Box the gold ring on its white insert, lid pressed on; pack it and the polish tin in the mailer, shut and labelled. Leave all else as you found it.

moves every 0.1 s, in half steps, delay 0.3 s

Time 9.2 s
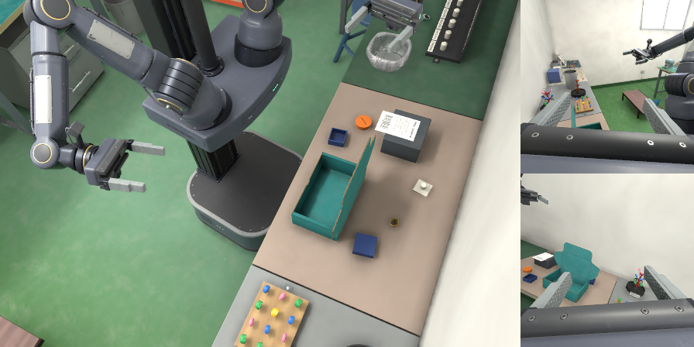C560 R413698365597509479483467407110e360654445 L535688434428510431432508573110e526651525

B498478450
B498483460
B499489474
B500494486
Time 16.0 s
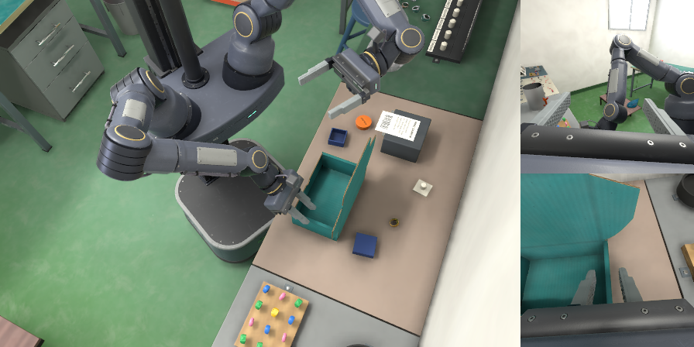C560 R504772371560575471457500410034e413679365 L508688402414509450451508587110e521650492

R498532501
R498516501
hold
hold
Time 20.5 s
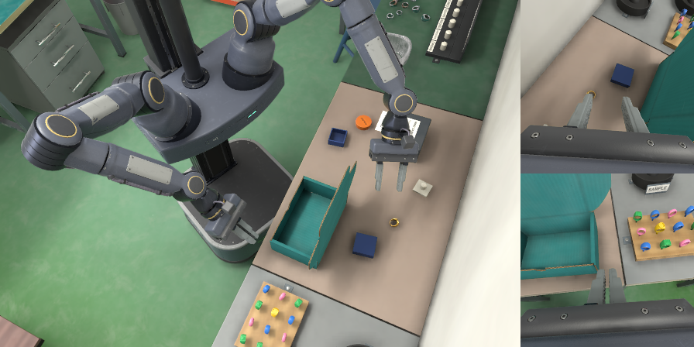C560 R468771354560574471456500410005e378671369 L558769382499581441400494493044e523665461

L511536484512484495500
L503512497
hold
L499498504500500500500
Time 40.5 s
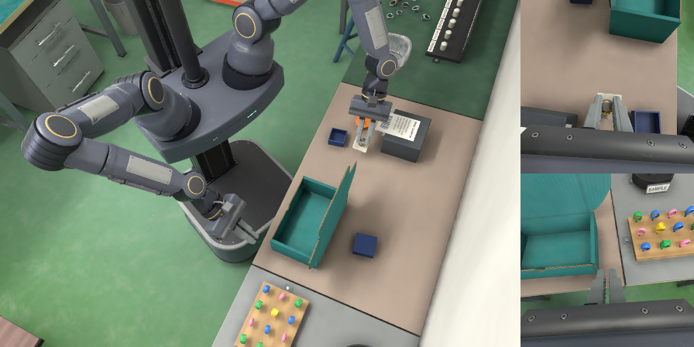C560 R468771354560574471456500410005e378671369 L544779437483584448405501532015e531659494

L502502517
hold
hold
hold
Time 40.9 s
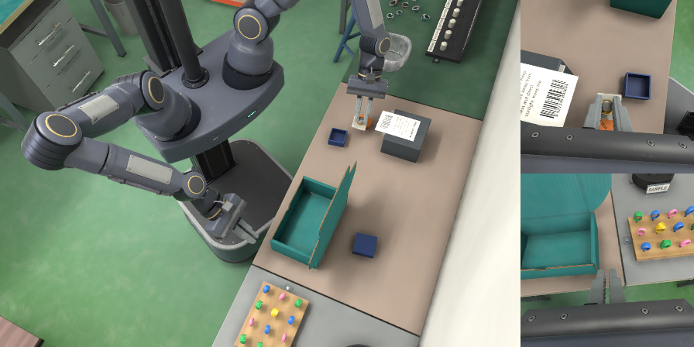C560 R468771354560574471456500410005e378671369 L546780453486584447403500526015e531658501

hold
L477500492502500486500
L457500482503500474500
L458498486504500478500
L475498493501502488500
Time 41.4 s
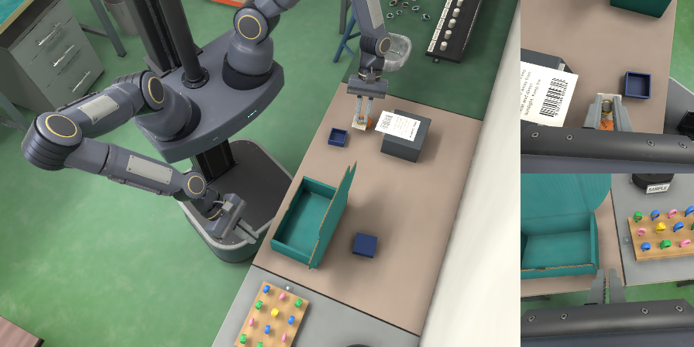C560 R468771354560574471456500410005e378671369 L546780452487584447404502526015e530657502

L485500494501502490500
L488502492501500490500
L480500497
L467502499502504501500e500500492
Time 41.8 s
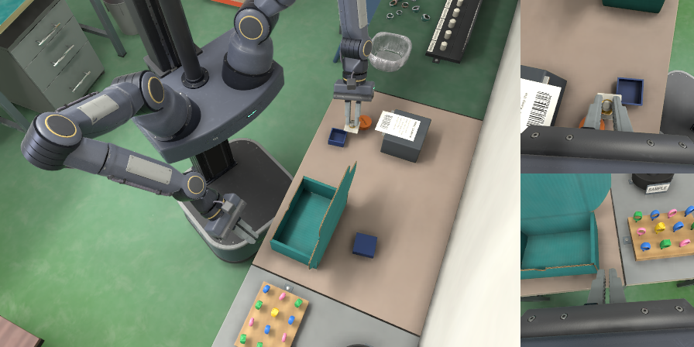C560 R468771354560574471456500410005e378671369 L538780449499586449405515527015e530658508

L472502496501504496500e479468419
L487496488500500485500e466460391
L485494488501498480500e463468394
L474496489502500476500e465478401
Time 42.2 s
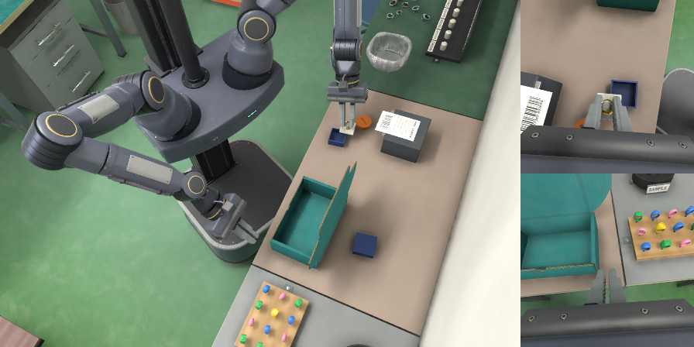C560 R468770354560574471456500410005e378671369 L533781449500587450406517529015e530658507

L474502491503500480500e474492414
L483512495503500488500e489508433
L490516497502500494500e499514452
L488510497e496510464
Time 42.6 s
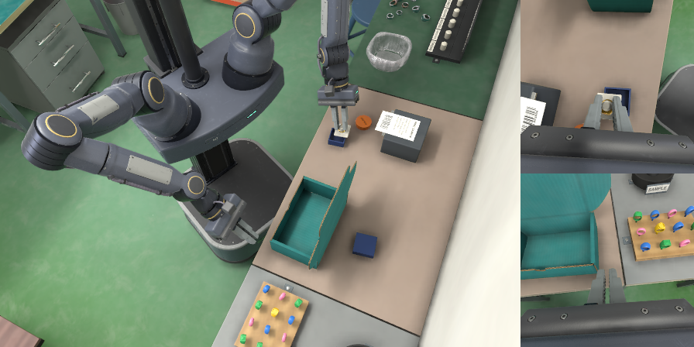C560 R468771354560574471456500410005e378671369 L529781446513586451409531529015e523653486

L487504494496500505500e503506488
L494504498491500516500e529512537
L503508503487500523500
L507510506487500523500
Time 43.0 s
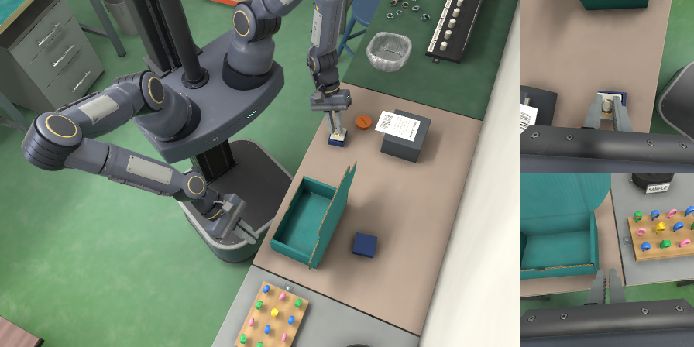C560 R468771354560574471456500410005e378671369 L526783444516586452410533529015e523655479

L505514505491500518500
L501518504495500509500
L499518502
L499512502
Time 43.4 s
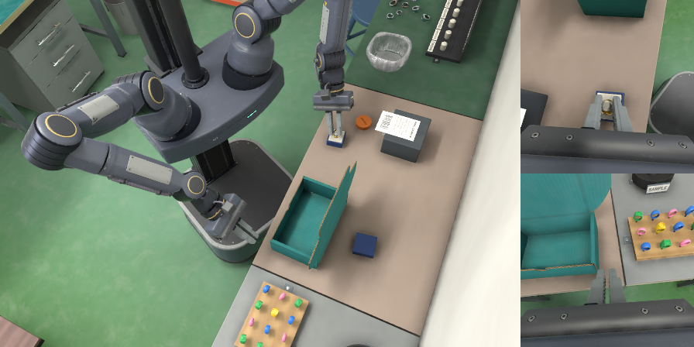C560 R468771354560574471456500410005e378671369 L527785445503583445406521527015e532660492

hold
hold
L499498502500500500510
L499498502500500500506
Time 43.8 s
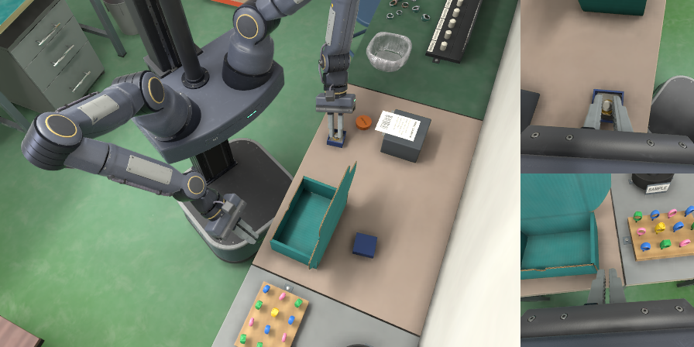C560 R468771354560574471456500410005e378671369 L527788445501583444406519527015e535663491

hold
L498500499
hold
hold
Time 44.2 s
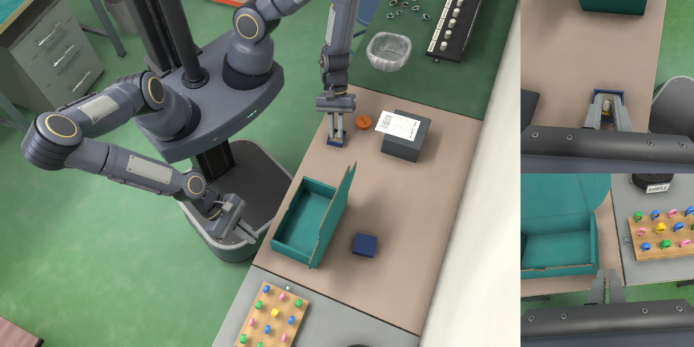C560 R468771354560574471456500410005e378671369 L527788445501583444406519527021e535663491

L499488502
L499460502
L501446490496500501540
L501460465488504505540
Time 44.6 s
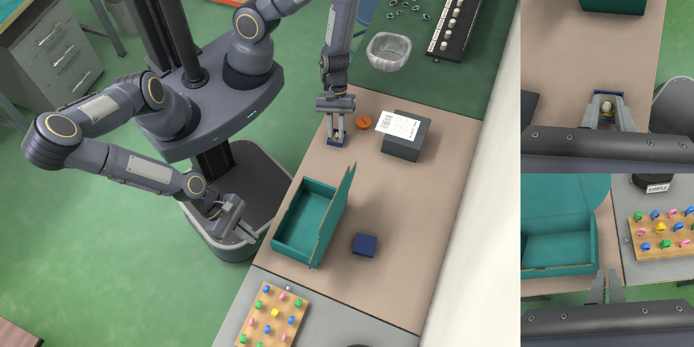C560 R468771354560574471456500410005e378671369 L527788445501583444406519527021e534662492

L508480440483506508540
L524492420483506510540
L537498411481506509532
L549502414483504510500
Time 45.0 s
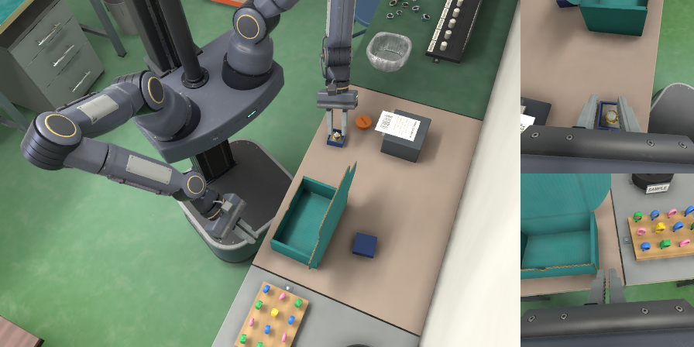C560 R468771354560574471456500410005e378671369 L528779437497579438406518527044e532659499

L554504417487504509500
L555504420490502508500
L553506419492500508500
L552508415493500509500
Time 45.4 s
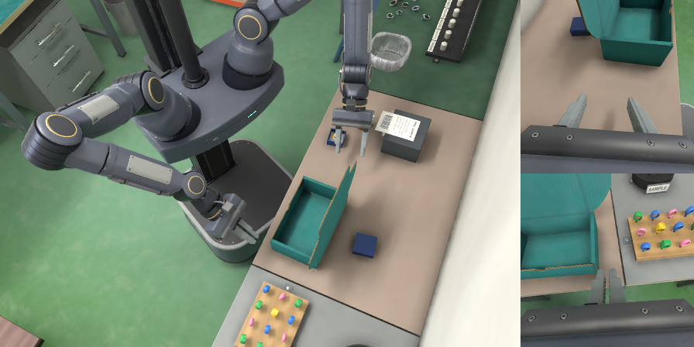C560 R468771354560574471456500410005e378671369 L538780418489570430405514529075e539669494

L545508411493500509500
L532508407493498509500
L513506406495498509500
L494504401495498509500
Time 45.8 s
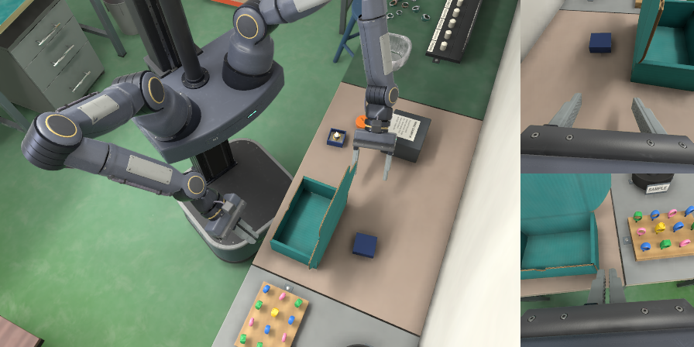C560 R468771354560574471456500410005e378671369 L549782398484565426405510529076e542677480

L477502402495496509500
L462502411497496510500
L458500426498498508500
L475498462
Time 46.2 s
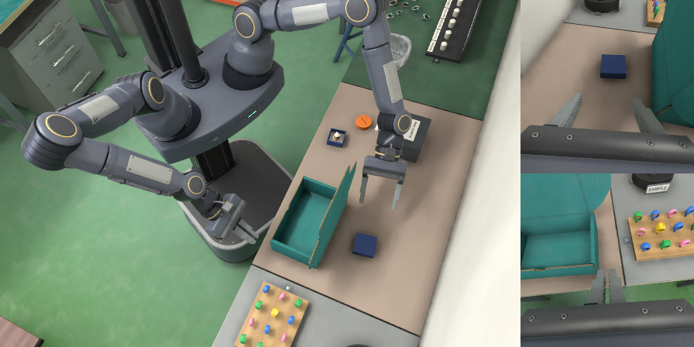C560 R468771354560574471456500410005e378671369 L549783377480562424404503528076e540685465

hold
hold
hold
L491514481
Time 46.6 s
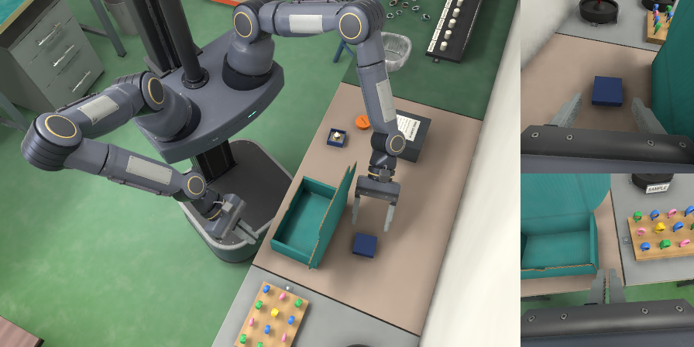C560 R468771354560574471456500410005e378671369 L544784367479561423404500527076e537688459

L484530460
L484530458
L490522470
L492518477
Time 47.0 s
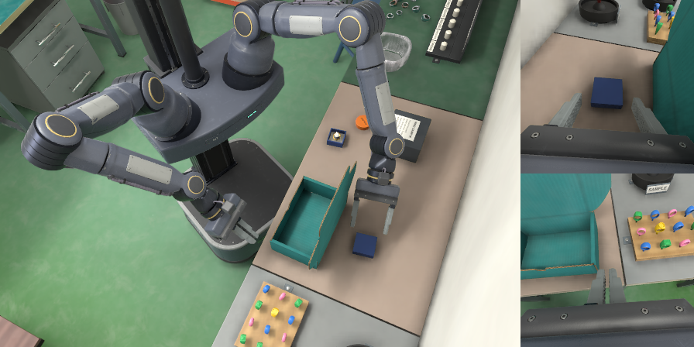C560 R468771354560574471456500410005e378671369 L542787362478561423404500527076e537692455

L495516480
L495510486
hold
hold
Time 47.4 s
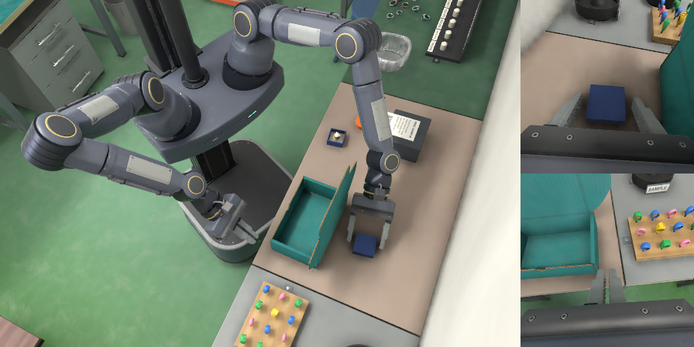C560 R468771354560574471456500410005e378671369 L540792356479561423404500527076e535698450

L501498504499500502477
hold
L499498502
hold
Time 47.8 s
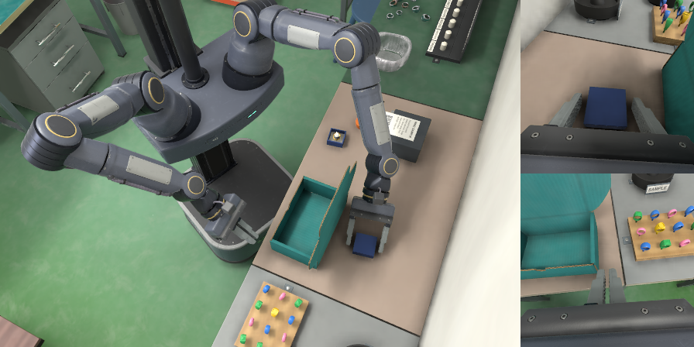C560 R468771354560574471456500410005e378671369 L540792355478560423404500527076e535698450

hold
hold
L499496502
L499478502498500499496
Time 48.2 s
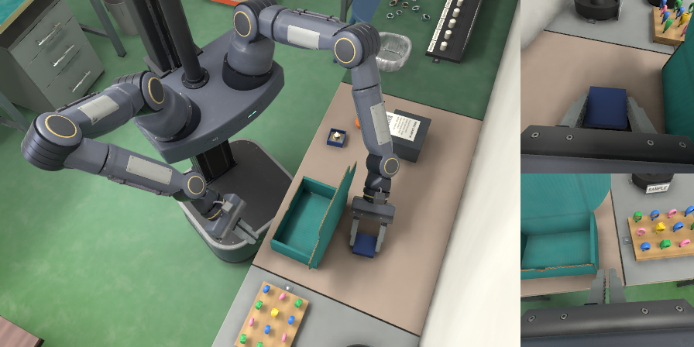C560 R468771354560574471456500410005e378671369 L540792355478560423404500527056e535698450

L499460502
L499450504
L497454503
L499470502
hold
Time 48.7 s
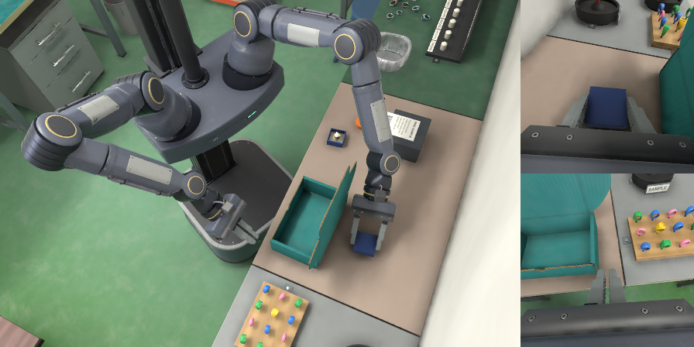C560 R468771354560574471456500410005e378671369 L540785356478560423404500527056e534693451

hold
hold
L520496539
L541492576500502500500
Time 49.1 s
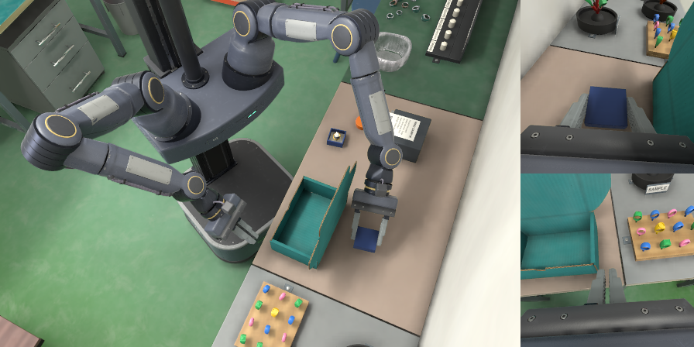C560 R468771354560574471456500410005e378671369 L540782355478560423404500527056e533690452

L546488596
L536488597
L521488597500502500500
L512488601e511466557
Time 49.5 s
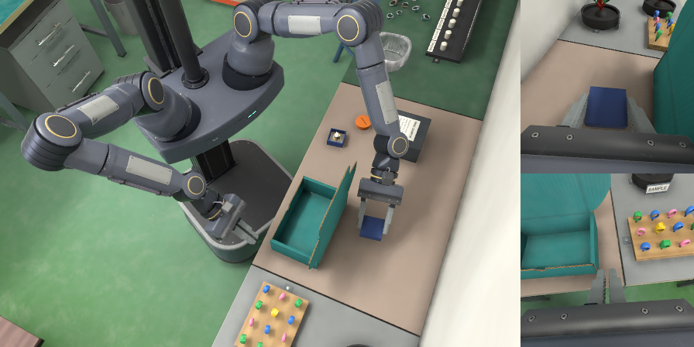C560 R468771354560574471456500410005e378671369 L547781369478560423404500528056e538686461

L498488599500502500500e506466555
L489490601
L479492600500502500500
L474492596
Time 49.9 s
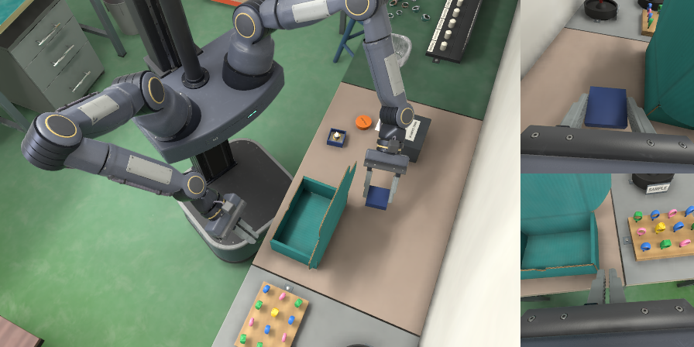C560 R468771354560574471456500410005e378671369 L550778390477560423404500528056e541679475

L467494597502502501500
L463494596
L463498596
L463500596
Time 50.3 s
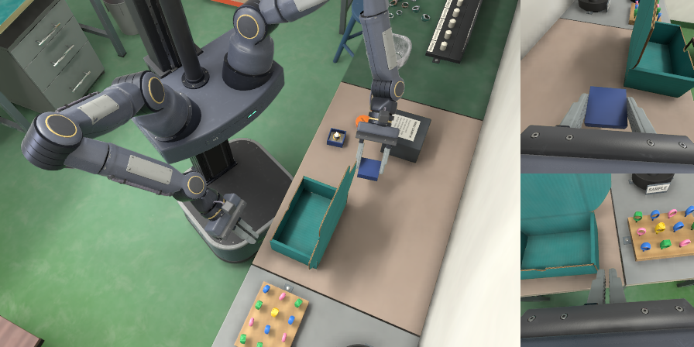C560 R468771354560574471456500410005e378671369 L545777412477560424404500529056e541672489

L465504596
L467506597500502500500
L472508594
L477512599
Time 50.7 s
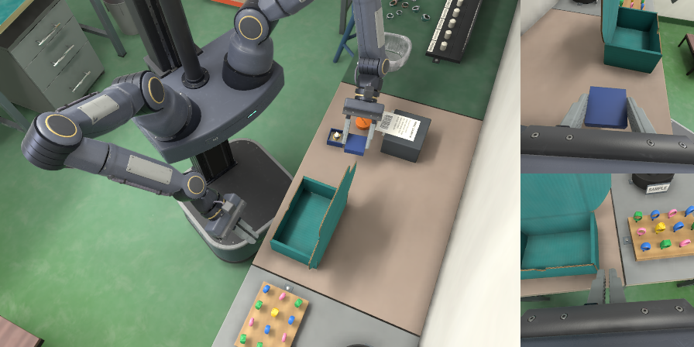C560 R468771354560574471456500410005e378671369 L537777433477560424404500529056e539667501

L485516600
L492518591
L497512555
L499504518
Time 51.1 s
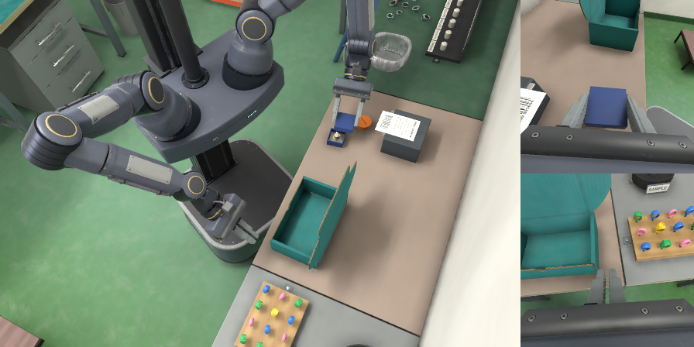C560 R468771354560574471456500410005e378671369 L532779454476560424405500530056e538667511

L498500501
L498500499
hold
hold
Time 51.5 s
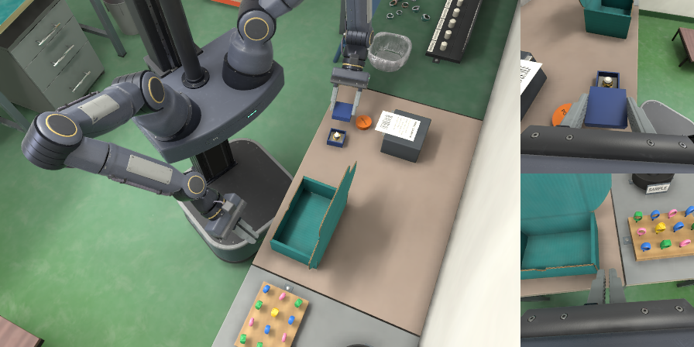C560 R468771354560574471456500410005e378671369 L532781461476560424405500530056e538668514

hold
L499500498
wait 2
L499498502
hold
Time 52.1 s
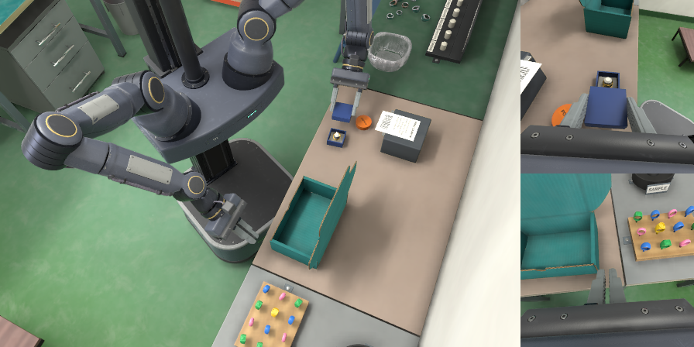C560 R468771354560574471456500410005e378671369 L532781461476560424405500530056e539669514

L493500488501500498500
L482502460504500493500
L475502441506500487500
L473502439506500485500
L475504448505500489500
L481508457505500491500
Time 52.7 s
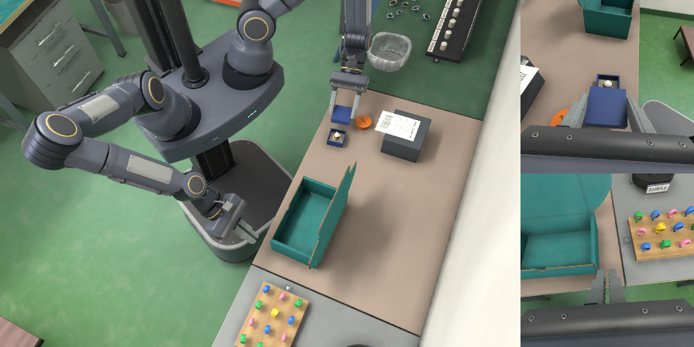C560 R468771354560574471456500410005e378671369 L530782455478563425405503530056e538668511

L487514472
L492516490501500498500
L501514502
L511506507
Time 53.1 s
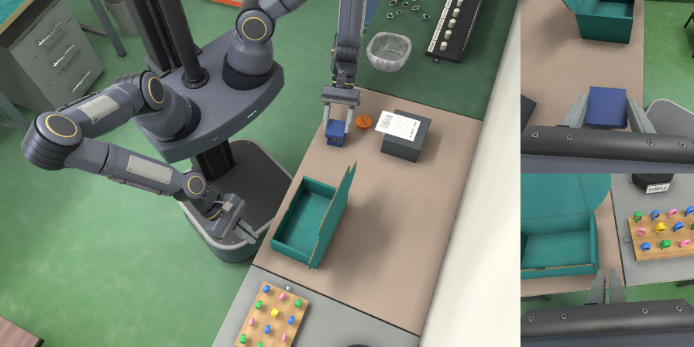C560 R468771354560574471456500410005e378671369 L526784444483567428405510531056e540670508

L512502508496500507500
L509506505490500520500
L505510505490500522500
L501510504
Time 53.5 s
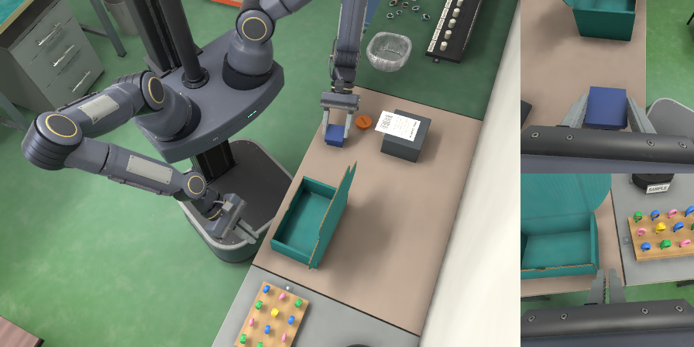C560 R468771354560574471456500410005e378671369 L527786444483567427405509531056e542672508

L497508503
L498508501
L498514501500500500500
L499518502
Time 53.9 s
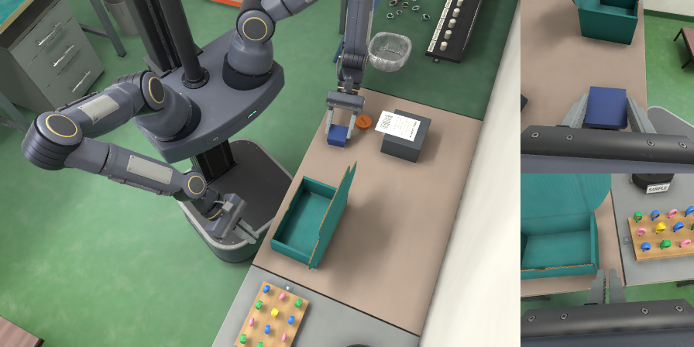C560 R468771354560574471456500410005e378671369 L528788445476560424405500530056e545677508

L499520502
hold
L499520502
hold
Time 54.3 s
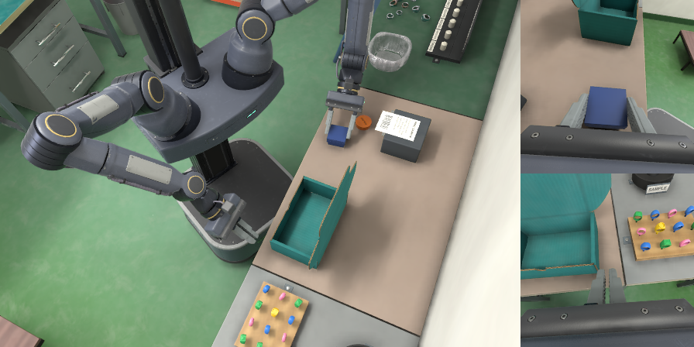C560 R468771354560574471456500410005e378671369 L528788445475559423405500531056e545678508

hold
L499526502504500499492
L499530502
L498532501
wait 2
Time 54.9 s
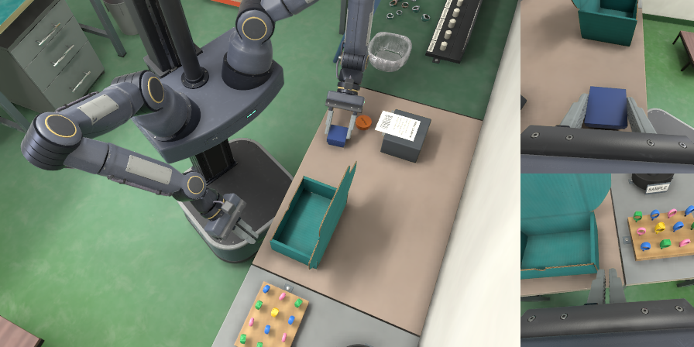C560 R468771354560574471456500410005e378671369 L528788445475558423405500531057e546678508

hold
L499530502
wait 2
L499486502
L498446499
L493424488
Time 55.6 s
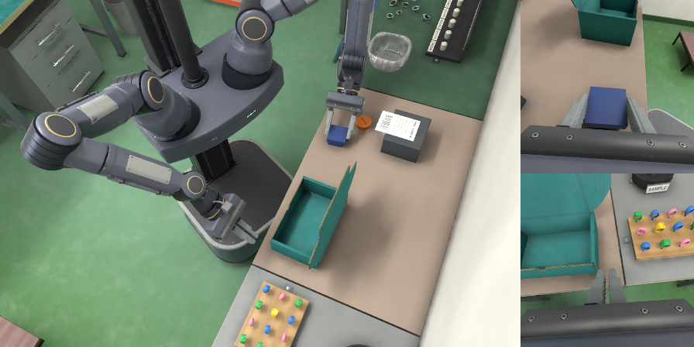C560 R468771354560574471456500410005e378671369 L528788445475558422405500531056e546679508

L487434480501502498500
L478454450500506500500
L472468422500508500500
L467474408498508499500
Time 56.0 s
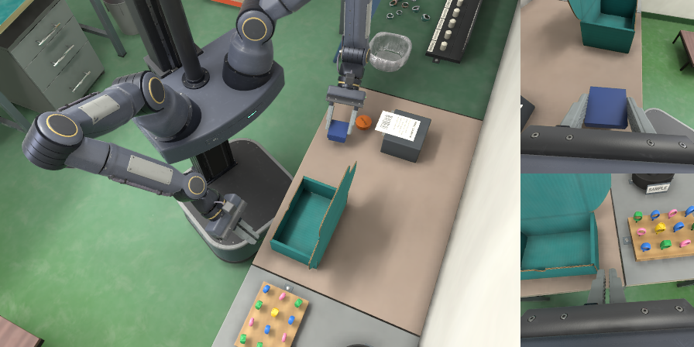C560 R468771354560574471456500410005e378671369 L527778443476560424405500531056e537665507

L463474407498508499500
L461474408500506500500
L460476412500506500500
L458480410
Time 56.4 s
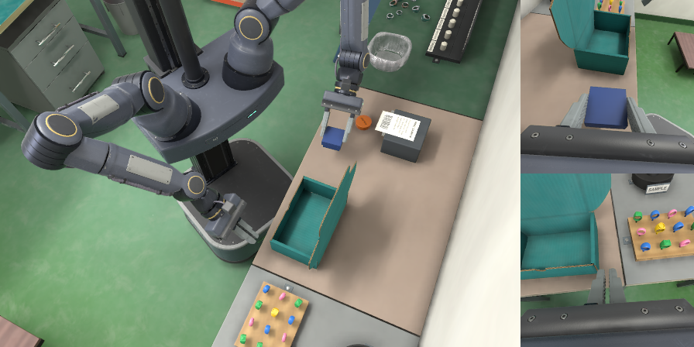C560 R468771354560574471456500410005e378671369 L521771426471560426407500536056e535663498

L458484410498504499500
L460488410
L461492408
L461496406500500500500
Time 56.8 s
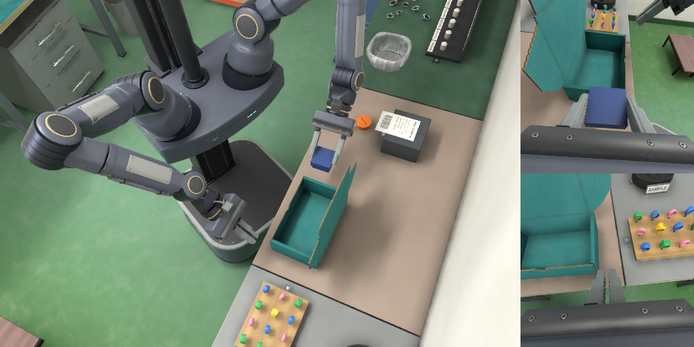C560 R468771354560574471456500410005e378671369 L512766406468560427408500540056e534664487

L466500406
L468504404500502500500
L474506408
L479510411498502499500
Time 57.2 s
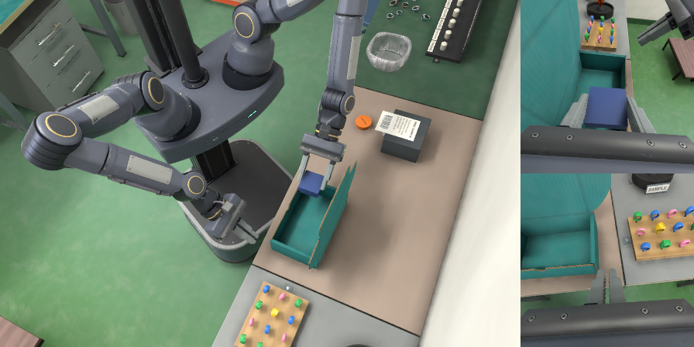C560 R468771354560574471456500410005e378671369 L503765384467560427409500541056e533669472

L484516423498502499500
L490534452
L496554478
L501568496
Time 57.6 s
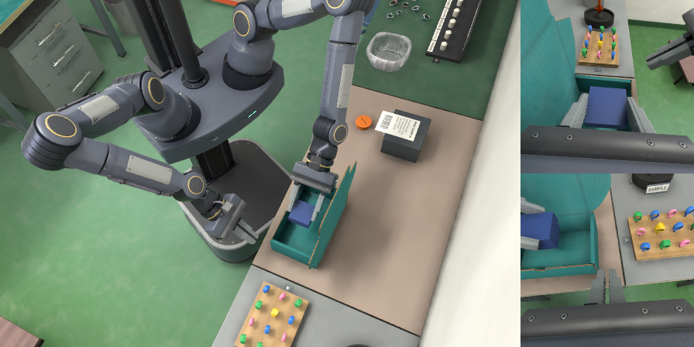C560 R468771354560574471456500410005e378671369 L498767364466560428410500543056e528675456

L503576503
L501562504
L501538504
L499518504
